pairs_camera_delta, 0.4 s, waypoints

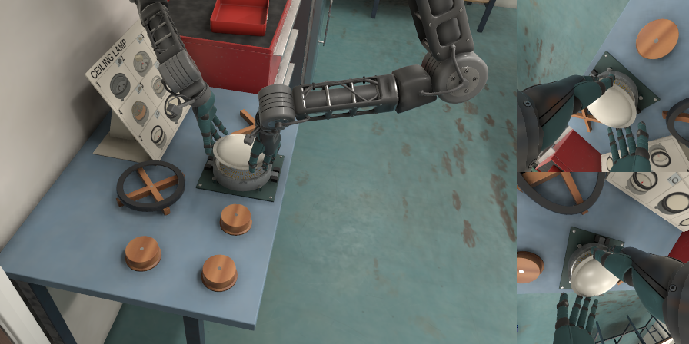R -62 -84 1084, 80 56 21, -35 16 92, 41, tips 68 88 87, 33 138 102, 5 149 107, -22 140 103. L -39 -73 1077, -68 -5 73, -60 -54 -59, 39, tips 69 -88 86, 33 -137 104, 6 -147 109, -22 -139 103. Base. Camera 825, 5 -72 -69

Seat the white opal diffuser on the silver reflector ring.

R: position x=+0 y=+3 z=+3 rotation rx=-0.8 ry=+0.7 rz=-0.8 grip=-2 thumb thumb_x=+0 thumb_y=+0 thumb_z=+0 index index_x=+0 index_y=-1 index_z=+0 middle middle_x=+1 middle_y=-4 middle_z=+4 ring ring_x=+0 ring_y=-1 ring_z=+0 | L: position x=+8 y=+0 z=-5 rotation rx=+4.8 ry=-5.5 rz=+6.2 grip=+2 thumb thumb_x=+0 thumb_y=+0 thumb_z=+0 index index_x=+0 index_y=-2 index_z=-5 middle middle_x=+0 middle_y=-1 middle_z=-1 ring ring_x=+0 ring_y=+0 ring_z=+1
